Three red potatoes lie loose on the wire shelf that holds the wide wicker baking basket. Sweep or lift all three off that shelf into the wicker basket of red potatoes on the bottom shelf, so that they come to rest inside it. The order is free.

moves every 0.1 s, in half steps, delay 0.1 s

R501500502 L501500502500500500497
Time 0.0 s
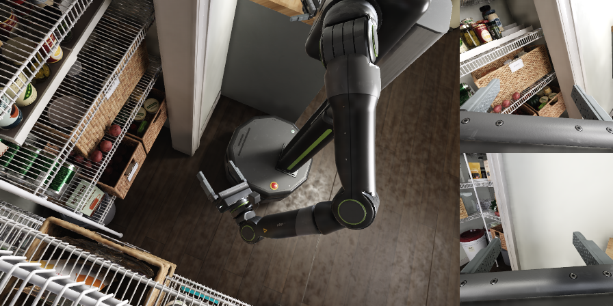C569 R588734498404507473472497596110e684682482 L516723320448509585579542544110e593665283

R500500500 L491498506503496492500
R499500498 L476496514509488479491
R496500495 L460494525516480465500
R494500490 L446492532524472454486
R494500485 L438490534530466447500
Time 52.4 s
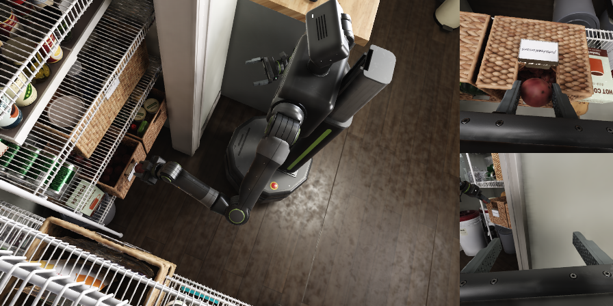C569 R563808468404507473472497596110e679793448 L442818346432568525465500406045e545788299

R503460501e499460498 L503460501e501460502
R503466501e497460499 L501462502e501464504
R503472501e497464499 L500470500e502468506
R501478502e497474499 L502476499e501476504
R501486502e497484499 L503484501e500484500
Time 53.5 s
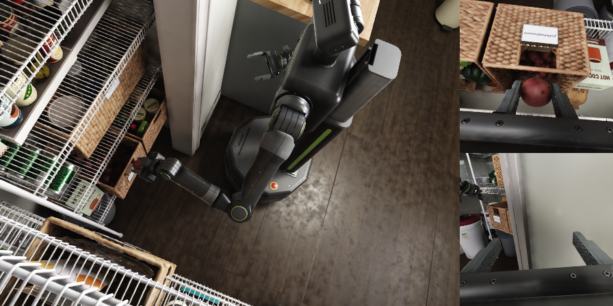C569 R563798468404507473472497596110e679782448 L442809347431568525465500406045e544779302

L436518528
L431524528
L436532528
R502498499 L440540526
L444546522
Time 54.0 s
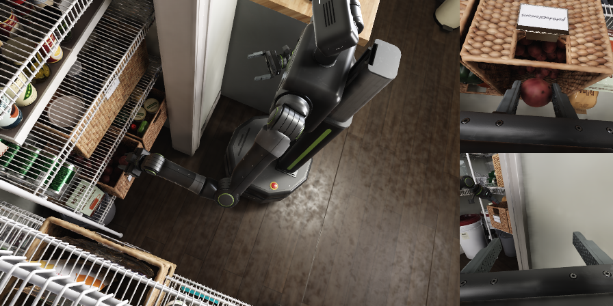C569 R563798468404507473472497596110e679782448 L426816353432568526465500406045e532784317

L445550520
L446552522
L448550521
L455542518
L467532513500500500517
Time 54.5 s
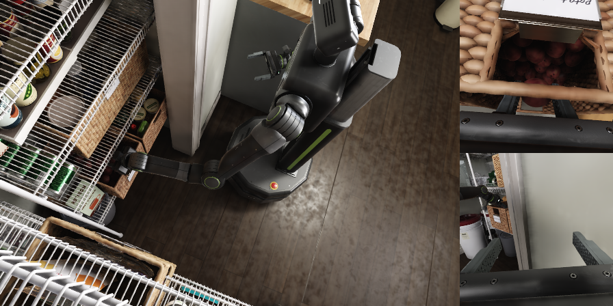C569 R563798468404507473472497596110e679782448 L409831360432568526465500406045e517783337

L483516505
L496504501
hold
hold
hold
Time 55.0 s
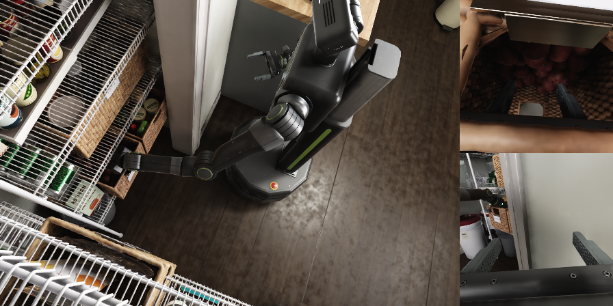C569 R563798468404507473472497596110e679782448 L405835361432568526465500406062e514781340

hold
hold
L504496500
hold
hold
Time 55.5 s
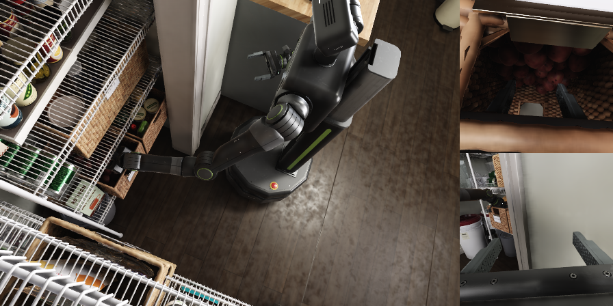C569 R563798468404507473472497596110e679782448 L405835361432569526465500406062e514781340

hold
L521478494
L540458486
L555444480
L562436477501500502504
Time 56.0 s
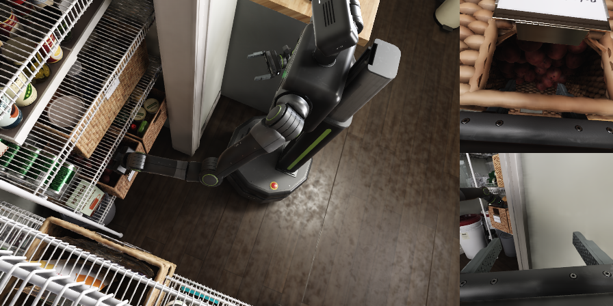C569 R563798468404507473472497596110e679782448 L411829359432569525465500406062e519784335

L566434478
L568432477500500500527
L570430476
L568430475500500500531
L555442480
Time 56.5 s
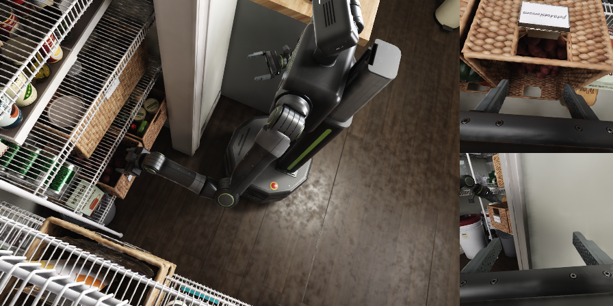C569 R563798468404507473472497596110e679782448 L431810351431568525466499406098e536782310

L540458486
L521478494
hold
hold
hold
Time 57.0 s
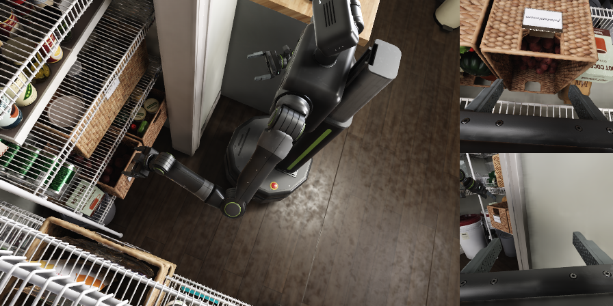C569 R563798468404507473472497596110e679782448 L436804349431568525466500406100e539778304

L503496501
hold
hold
hold
hold
hold
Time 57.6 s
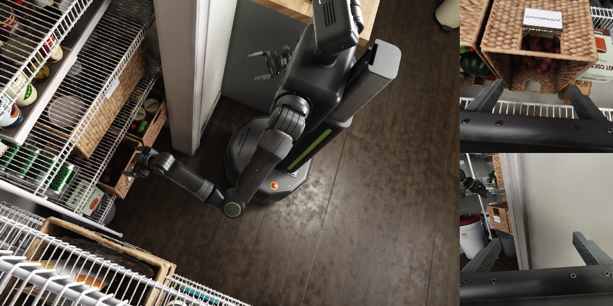C569 R563798468404507473472497596110e679782448 L436804349431568525465500406100e539778304

hold
hold
hold
hold
hold
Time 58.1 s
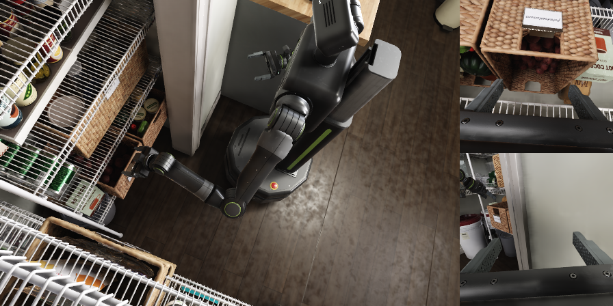C569 R563798468404507473472497596110e679782448 L436804349431568525465500406100e539778304

done
